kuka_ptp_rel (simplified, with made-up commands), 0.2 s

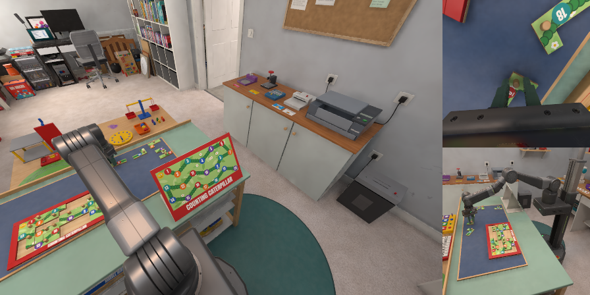R joints -9 83 25 0 72 -112, 806 55 795, 0 0 -100, 86 50 0, 25. Torso joints 492. Base. Head -38 44. Camera -107 -43 1544, 58 -45 -69, -61 -79 0

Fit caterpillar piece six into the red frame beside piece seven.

PTP_REL {A1 -0.04, A2 0.10, A3 0.08, A4 0.00, A5 -0.18, A6 0.04}
